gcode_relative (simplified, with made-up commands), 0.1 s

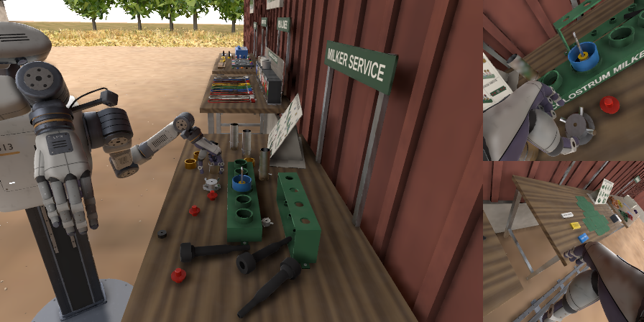R 509 91 330, 0 0 -100, 100 0 0, 96, tips 15 -12 123, 21 106 124, 4 106 125, -13 107 122, -28 104 102. L 64 563 80, 12 -7 -99, -52 -86 0, 41, tips 15 -8 124, 15 -85 125, 6 -44 74, -10 -41 66, -21 -39 60. Base. Camera 1042 86 641, -76 48 -43, 53 85 1

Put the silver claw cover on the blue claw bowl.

T2 G91 G1 X0.0 Y0.0 Z-1.5 A0.0 B0.0 C0.0 S40.5
